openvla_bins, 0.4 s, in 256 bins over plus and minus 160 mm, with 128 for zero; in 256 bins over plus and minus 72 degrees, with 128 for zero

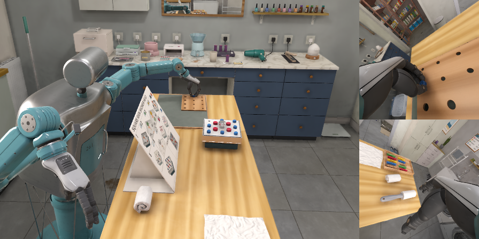R -235 208 741, -1 90 44, 71 32 -63, 96, tips 15 -12 123, 21 106 124, 4 106 125. L 87 -156 1970, -1 90 44, -94 14 -32, 12, tips 15 -34 124, 24 -60 125, 6 -61 125. Base. Camera 1588, 1 -90 -44

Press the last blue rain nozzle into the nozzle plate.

128 128 128 128 128 128 255 128 128 128 128 128 128 128 128 128 128 113 120 128 128 128 0 128 128 128 128 129 128 128 128 128 128 128 128
